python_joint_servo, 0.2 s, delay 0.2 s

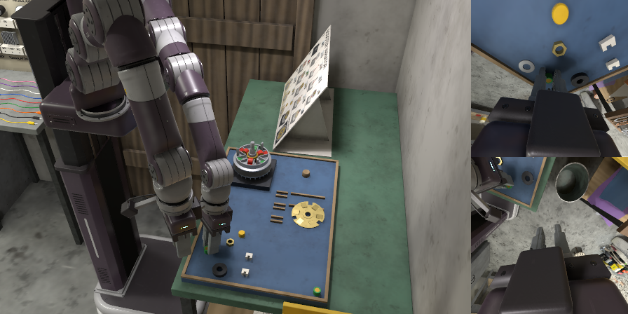R joints 45 40 3 108 0 28 -80, 340 -471 1079, 0 0 -100, 58 -82 0, 22. L joints -56 104 -17 43 14 44 87, 349 -309 885, -7 -19 -98, 65 -75 10, 17. Torso joints 892. Base. Camera 601 -1057 1849, -18 74 -65, 98 22 -2
right.servo_j([0.788, 0.702, 0.059, 1.890, -0.001, 0.492, -1.403])
right.gripper.move(0.022)
left.servo_j([-0.981, 1.814, -0.298, 0.747, 0.240, 0.770, 1.518])
left.gripper.move(0.017)
torso.move(0.892)
base.move(0.000, 0.000, 0.000)

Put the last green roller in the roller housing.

left.servo_j([-1.026, 1.668, -0.286, 0.948, 0.019, 0.714, 1.648])
left.gripper.move(0.009)
